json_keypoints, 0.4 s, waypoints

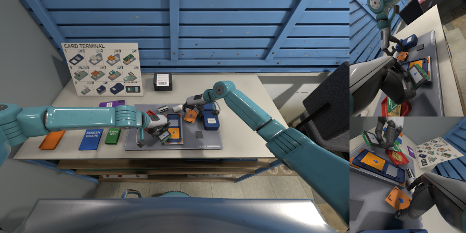R 531 -90 57, 0 1 -100, 41 91 1, 44, tips 15 6 124, 15 87 125, 7 43 74. L 409 65 71, 1 -1 -100, -62 78 -1, 6, tips 18 -31 107, 18 -60 108, 7 -44 63. Base. Head 0 54. Camera 120 0 599, 58 0 -81, 0 -100 0
{"right": {"points": [530.7, -92.1, 176.9, 518.2, -119.5, 56.4, 544.4, -61.3, 57.4], "thumb": [14.6, 6.2, 124.1], "index": [14.9, 87.0, 125.2], "middle": [6.5, 43.2, 73.8]}, "left": {"points": [407.7, 66.3, 191.0, 400.5, 75.5, 70.9, 416.6, 55.3, 71.2], "thumb": [17.9, -31.4, 107.0], "index": [18.0, -60.0, 108.0], "middle": [6.6, -44.4, 63.0]}, "base": [0.0, 0.0, 0.000], "head": [0.001, 0.949]}

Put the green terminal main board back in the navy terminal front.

{"right": {"points": [530.9, -91.2, 177.7, 518.4, -118.7, 57.2, 544.6, -60.1, 58.2], "thumb": [14.8, 5.9, 124.0], "index": [15.0, 87.2, 125.2], "middle": [6.2, 43.2, 73.4]}, "left": {"points": [417.9, 37.3, 191.0, 414.9, 44.7, 70.9, 422.2, 26.1, 71.2], "thumb": [18.0, -35.3, 104.3], "index": [19.1, -53.2, 104.6]}, "base": [-0.5, -0.1, 0.000]}
